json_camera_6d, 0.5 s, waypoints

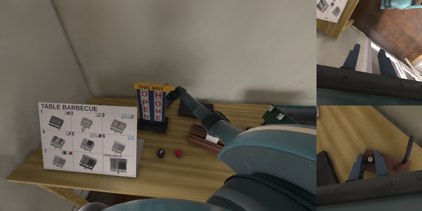R 13 -21 827, -61 31 73, 55 -50 67, 23. L -389 54 60, -1 80 60, 33 57 -75, 40. Base. Head -29 37. Camera 1291, 0 -80 -60
{"right": {"position": [0.013, -0.021, 0.827], "rotation": [-0.574, -0.808, -0.137, 0.545, -0.501, 0.672], "gripper": 0.023}, "left": {"position": [-0.389, 0.054, 0.060], "rotation": [0.944, -0.194, 0.267, 0.330, 0.568, -0.754], "gripper": 0.040}, "base": [0.000, 0.000, 0.000], "head": [-0.513, 0.638]}

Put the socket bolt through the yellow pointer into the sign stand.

{"right": {"position": [0.013, -0.023, 0.825], "rotation": [-0.574, -0.808, -0.137, 0.545, -0.501, 0.672], "gripper": 0.000}, "left": {"position": [-0.389, 0.054, 0.060], "rotation": [0.944, -0.193, 0.267, 0.330, 0.568, -0.754], "gripper": 0.040}, "base": [0.000, 0.000, 0.000], "head": [-0.512, 0.637]}
